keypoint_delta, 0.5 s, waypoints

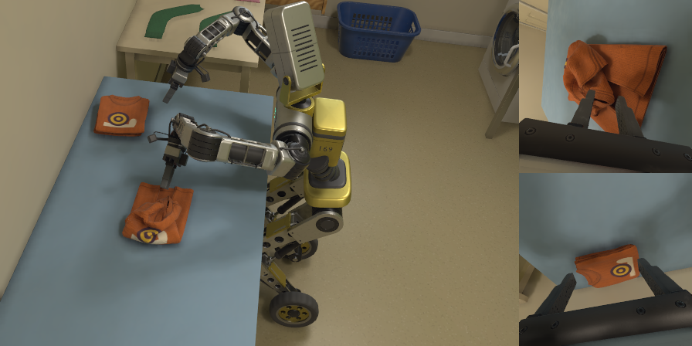R -202 1204 1618, -43 90 2, -6 0 -100, 99. L -175 1312 1256, -21 64 -74, 6 76 64, 34. Base. Camera 1368, 7 70 71, 100 -10 0

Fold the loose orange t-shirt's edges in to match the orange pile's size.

R500500500 L500460515503518524501515506 B500500500
